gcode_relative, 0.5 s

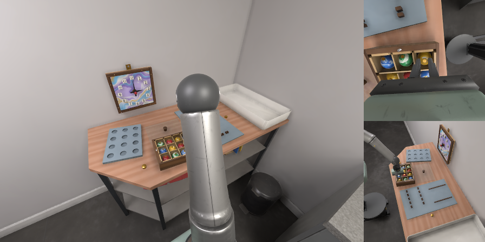R 467 -212 74, -1 -10 -100, -99 11 0, 19. Camera 9 109 704, 69 -37 -62, -47 -88 0

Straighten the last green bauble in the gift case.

G91 G1 X23.3 Y-10.3 Z14.6 A12.0 B-0.3 C-0.1 S18.7
